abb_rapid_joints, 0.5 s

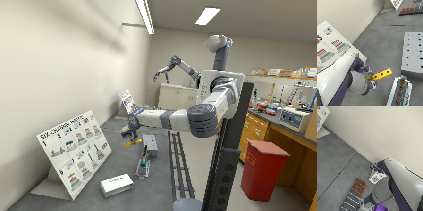R joints 82 103 -51 129 -86 80 -151, 375 -408 462, 0 0 -100, 100 0 0, 96, tips 15 -12 123, 21 106 124, 4 106 125, -13 107 122, -28 104 102. L joints 63 56 -83 99 93 -41 -7, 518 172 153, -20 -20 -96, -71 71 0, 5, tips 15 -32 124, 16 -58 126, 7 -45 63, -10 -42 57, -22 -42 52. Torso joints 805. Base. Camera 434 1026 565, -4 -98 -22, -99 2 12
T_ROB_R: MoveAbsJ [82.1,102.8,-50.9,128.9,-86.1,80.4,-150.9], vmax, fine, tool0;
T_ROB_R: g_MoveTo 96.0;
T_ROB_R: Set_thumb [14.9,-12.0,123.1];
T_ROB_R: Set_index [21.1,105.6,124.2];
T_ROB_R: Set_middle [3.9,106.3,125.3];
T_ROB_R: Set_ring [-12.6,106.7,121.6];
T_ROB_R: Set_little [-28.2,104.4,102.2];
T_ROB_L: MoveAbsJ [62.9,55.7,-82.9,98.6,93.3,-41.4,-6.6], vmax, fine, tool0;
T_ROB_L: g_MoveTo 4.8;
T_ROB_L: Set_thumb [15.2,-31.8,124.4];
T_ROB_L: Set_index [15.8,-57.9,125.7];
T_ROB_L: Set_middle [6.6,-45.3,63.2];
T_ROB_L: Set_ring [-10.0,-42.4,56.7];
T_ROB_L: Set_little [-21.8,-41.5,51.5];
Set_torso [805.1];
Set_base [0.0,0.0,0.0];

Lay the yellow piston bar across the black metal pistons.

T_ROB_R: MoveAbsJ [82.0,102.8,-50.9,128.9,-86.1,80.4,-151.0], vmax, fine, tool0;
T_ROB_L: MoveAbsJ [46.8,66.9,-72.4,126.0,39.1,-47.6,66.1], vmax, fine, tool0;
T_ROB_L: g_MoveTo 0.0;
T_ROB_L: Set_thumb [17.3,-50.4,118.3];
T_ROB_L: Set_index [18.8,-40.7,119.5];
T_ROB_L: Set_middle [6.6,-45.2,62.9];
T_ROB_L: Set_ring [-10.2,-42.9,56.5];
T_ROB_L: Set_little [-21.0,-40.7,51.7];
Set_base [-0.1,0.0,0.0];
